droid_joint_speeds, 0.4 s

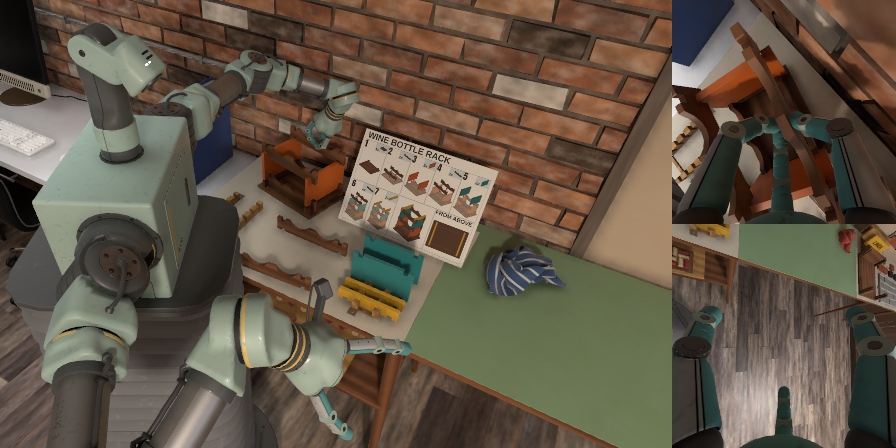R joints 53 82 -25 141 113 -92 137, 408 -306 397, 61 26 -75, 56 -81 18, 142, tips 0 -82 147, 71 41 147, -71 41 147. L joints 91 72 -112 64 -136 104 9, 369 709 175, -30 35 -89, 70 71 4, 6, tips 0 14 145, 6 -8 142, -5 -8 142. Torso joints 497. Base. Camera 323 -710 1020, 7 76 -64, 100 -4 6

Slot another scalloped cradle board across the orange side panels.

[0.00, 0.00, 0.00, 0.00, 0.00, 0.00, 0.00, 0.00, 0.000, 0.000, 0.000, 0.000, 0.000, 0.000, 0.000, 0.000, 0.000, -0.07, -0.01, 0.02, -0.02, 0.04, -0.07, 0.05, 0.89, 0.000, 0.000, 0.000, 0.000, 0.000, 0.000, 0.000, 0.000, 0.000, 0.000, 0.000, 0.000, 0.000]
